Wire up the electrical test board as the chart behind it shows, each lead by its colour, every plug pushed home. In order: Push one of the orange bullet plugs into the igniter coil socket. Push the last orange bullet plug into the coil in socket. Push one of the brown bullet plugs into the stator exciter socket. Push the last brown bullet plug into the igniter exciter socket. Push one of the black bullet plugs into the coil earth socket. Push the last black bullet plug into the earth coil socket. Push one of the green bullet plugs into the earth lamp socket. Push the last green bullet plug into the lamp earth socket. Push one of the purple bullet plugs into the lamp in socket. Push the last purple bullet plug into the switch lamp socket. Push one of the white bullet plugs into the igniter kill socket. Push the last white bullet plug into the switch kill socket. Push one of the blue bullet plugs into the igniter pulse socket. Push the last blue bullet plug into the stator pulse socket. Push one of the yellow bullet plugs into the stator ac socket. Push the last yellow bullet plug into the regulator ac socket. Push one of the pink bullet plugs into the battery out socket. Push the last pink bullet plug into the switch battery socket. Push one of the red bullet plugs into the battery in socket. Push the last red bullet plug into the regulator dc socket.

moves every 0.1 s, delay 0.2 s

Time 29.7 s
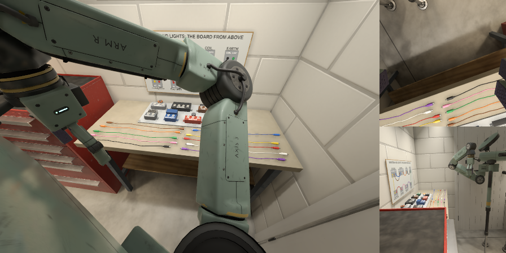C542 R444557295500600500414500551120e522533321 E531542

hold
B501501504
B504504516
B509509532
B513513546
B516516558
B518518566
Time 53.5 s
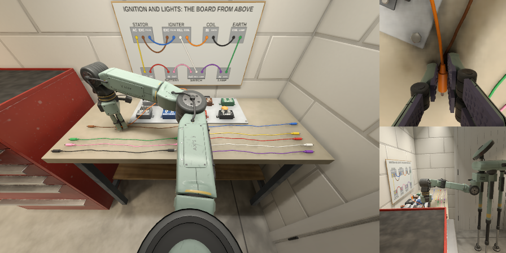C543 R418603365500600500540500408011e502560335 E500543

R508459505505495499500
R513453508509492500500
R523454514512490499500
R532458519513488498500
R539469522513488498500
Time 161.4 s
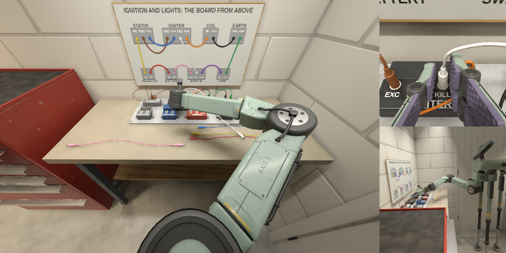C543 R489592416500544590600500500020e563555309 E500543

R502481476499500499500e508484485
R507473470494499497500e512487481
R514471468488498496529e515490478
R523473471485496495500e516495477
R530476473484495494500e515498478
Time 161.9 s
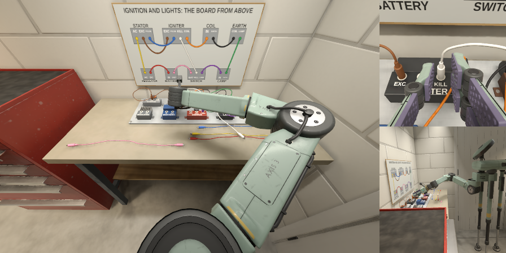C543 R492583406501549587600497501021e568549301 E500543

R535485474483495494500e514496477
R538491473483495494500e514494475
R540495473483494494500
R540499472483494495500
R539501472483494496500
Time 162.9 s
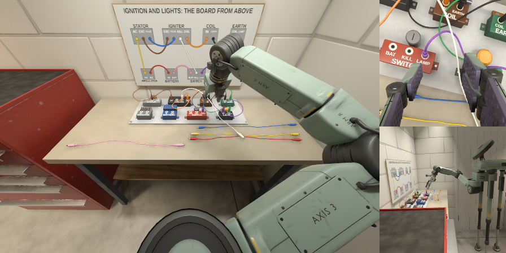C543 R530574376500590544595487527049e581546277 E500543

R539510472483493498500
R539516473483493498500e503499489
R534522476484493498500
R528525479485493499500
R521526485488495499500
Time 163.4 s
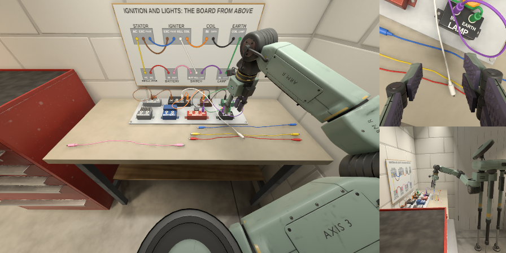C543 R551579361500599515590494543049e583547271 E500543

R517524489492497499500
R509513494496498500500
R503504497
hold
hold
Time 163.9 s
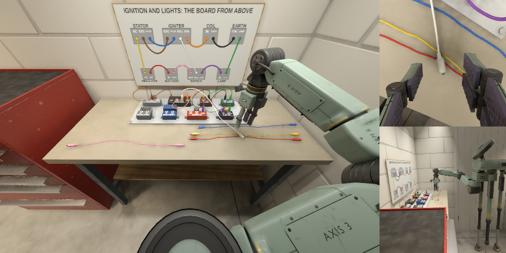C543 R560590355499600500586501550049e585551271 E500543

R499513499500494499476
R497525498500488499500
R497527499500488500500
R498524499500490500500
R499518499
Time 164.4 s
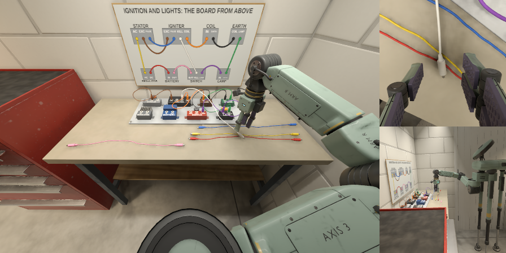C543 R559597354501600500580500560042e586555270 E500543

R500513500500498500500
R500506500
R500502500
hold
R500500500500500500474
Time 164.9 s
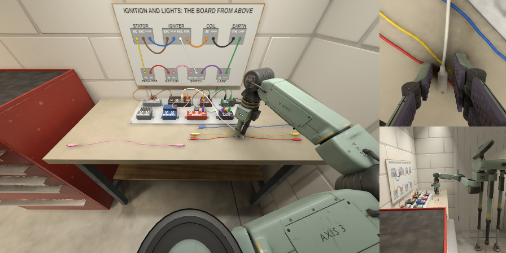C543 R559604354500600500576500565025e587559270 E500543

hold
hold
hold
hold
hold
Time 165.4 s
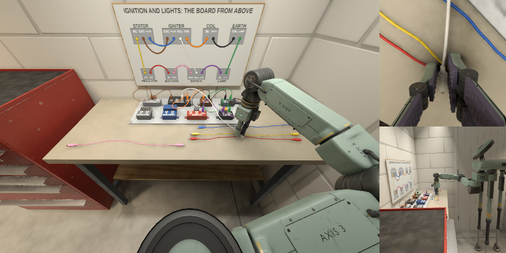C543 R559604354500600500576500565011e587559270 E500543

hold
hold
hold
hold
R499487501501500500500
R497473503502501500500
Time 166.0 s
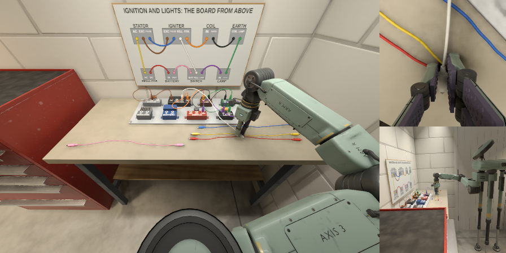C543 R559604354500600500576500565010e587559270 E500543

R493460506507505501500
R489454510512508501500
R483453515515510501500
R478456520516510501500
R472461524516510502500
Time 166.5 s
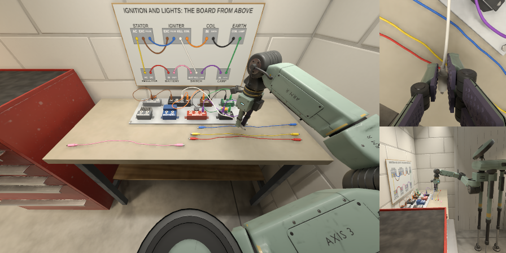C543 R554583358500599515582491556010e585550268 E500543

R469466526516510503500
R465468528517510504500
R464469529517509505500e493497518
R465471529516509505500e493504524
R464472530517509505500e491499522
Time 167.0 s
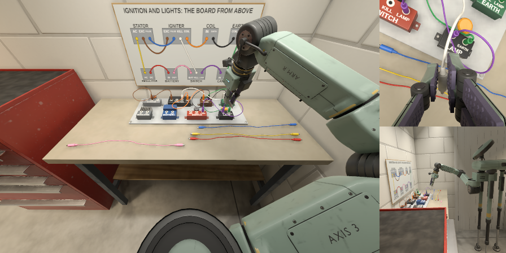C543 R539566371501591541591482538010e580543274 E500543

R463472530517509506500e490500524
R463475530517508506500e490505527
R464489530517508507500e491507524
R466505528516508507500e494509518
R477527518517507508500
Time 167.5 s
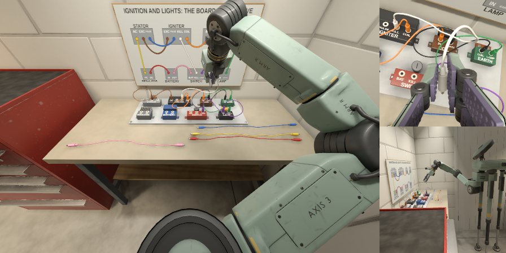C543 R519552387500575566597485517010e575544288 E500543

R491545507517506508500
R499552498516505508500
R500550493513504508506
R500544490509503505500
R500538489
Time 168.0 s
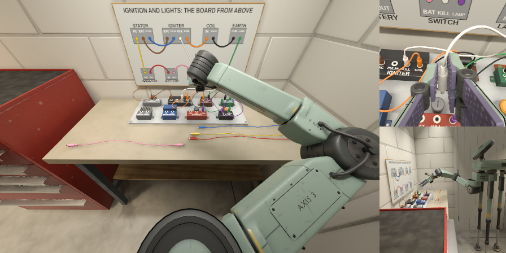C543 R510570392500552585600496502010e581561286 E500543

R500529491
R500521493
R501511496
hold
R500500500500500501500
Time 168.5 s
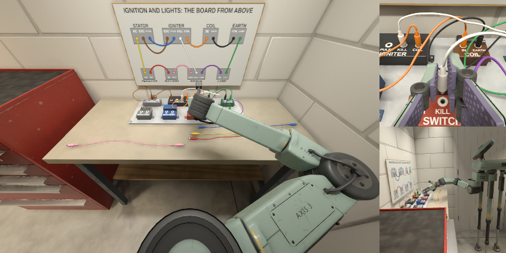C543 R510586388500547588600499500011e584572283 E500543

hold
R500500500500500500500
R500501500
R500506500
R500510500
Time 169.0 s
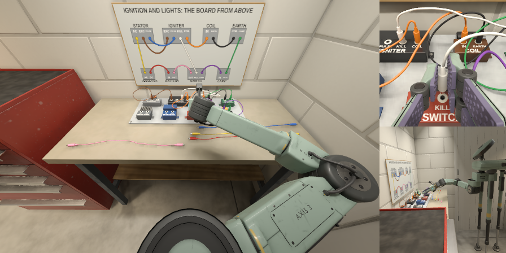C543 R511587388500547588600500500011e584572283 E500543

R500510500
R500507500
R500503498
R500502497
R500502494
